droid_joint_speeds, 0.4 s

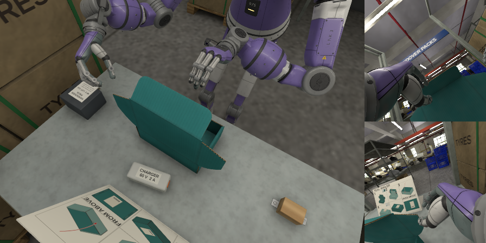R joints 50 25 5 92 58 -69 34, 612 -221 249, 21 79 -57, 97 -25 0, 28, tips 15 25 125, 21 68 125, 4 69 125, -12 69 121. L joints 52 27 -70 126 -56 -79 74, 492 21 277, 88 1 -47, -47 0 -88, 28, tips 15 -25 124, 21 -68 126, 4 -69 126, -12 -69 121. Torso joints 468. Base. Camera 836 194 702, -43 -27 -86, -55 83 2

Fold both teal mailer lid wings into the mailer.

[-0.01, -0.07, -0.06, -0.02, -0.08, 0.07, 0.01, 0.71, 0.000, 0.000, 0.000, 0.000, 0.000, 0.000, 0.000, 0.000, 0.000, 0.000, 0.000, 0.000, -0.03, 0.38, 0.32, 0.28, 0.61, 0.14, 0.24, 0.71, 0.000, 0.000, 0.000, 0.000, 0.000, 0.000, 0.000, 0.000, 0.000, 0.000, 0.000, 0.000, 0.000, 0.000, 0.000, 0.000]
